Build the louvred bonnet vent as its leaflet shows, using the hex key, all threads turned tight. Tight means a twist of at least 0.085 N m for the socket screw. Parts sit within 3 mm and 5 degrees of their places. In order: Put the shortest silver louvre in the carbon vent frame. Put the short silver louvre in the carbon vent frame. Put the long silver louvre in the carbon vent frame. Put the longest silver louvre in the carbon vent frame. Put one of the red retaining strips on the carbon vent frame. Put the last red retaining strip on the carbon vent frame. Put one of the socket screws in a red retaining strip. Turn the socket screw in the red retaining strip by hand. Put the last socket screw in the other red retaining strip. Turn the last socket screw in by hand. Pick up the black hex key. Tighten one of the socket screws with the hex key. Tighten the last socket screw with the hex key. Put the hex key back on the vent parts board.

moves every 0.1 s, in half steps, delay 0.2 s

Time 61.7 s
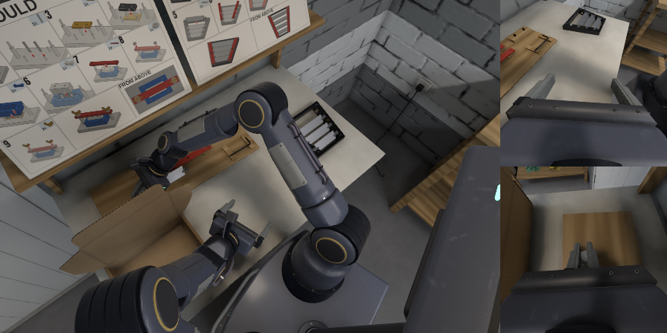C561 R429722342441570460439494579011e521626358 L513704323544554571585500447110e474601253

R596496554505498504500
R598498555
R595498552503498503500
R595498552503498503500e563488512
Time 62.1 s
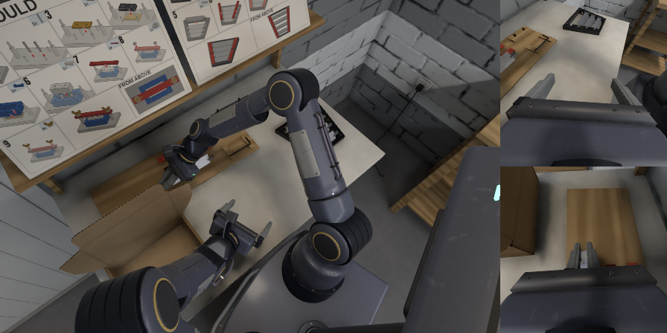C561 R449722354440570461438491578011e538623365 L513704323544554571585500447110e474601253

R595498552503498503500
R592498553504498501500
R595498552504498501500
R593498551503500503500
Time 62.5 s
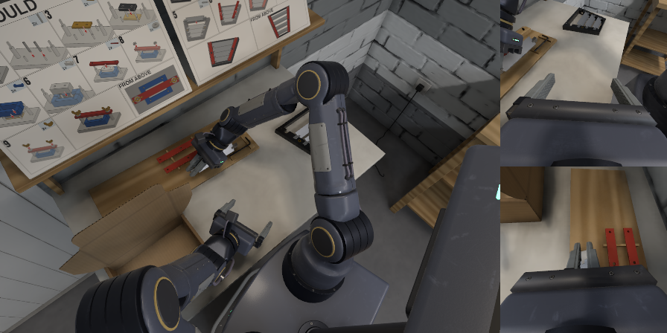C561 R469722366439569462438488577011e552621367 L513704323544554571585500447110e474601253

R595498552503500503500
R595498552503498503500
R594498554503498503500
R593498551503498503500
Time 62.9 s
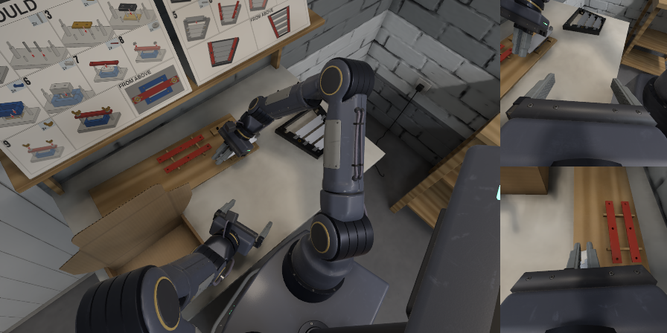C561 R491722379437569463438484576011e564620367 L513704323544554571585500447110e474601253

R595496552503498503500e534504500
R591496551503500503500
R594498554503500503500
R597500552503498503500
